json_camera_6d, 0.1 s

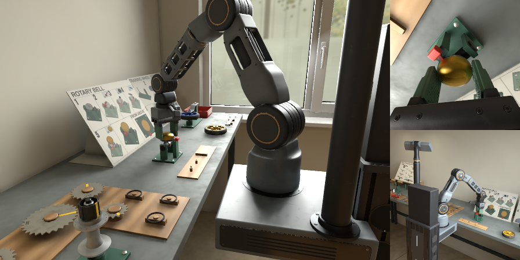R -106 15 982, 1 96 29, -79 19 -59, 53. Base. Camera 1206, -2 -96 -28
{"arm": {"position": [-0.106, 0.015, 0.982], "rotation": [0.614, 0.223, -0.757, -0.789, 0.188, -0.585], "gripper": 0.053}, "base": [0.000, 0.000, 0.000]}

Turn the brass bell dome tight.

{"arm": {"position": [-0.105, 0.014, 0.981], "rotation": [0.606, 0.226, -0.762, -0.795, 0.175, -0.581], "gripper": 0.068}, "base": [0.000, 0.000, 0.000]}
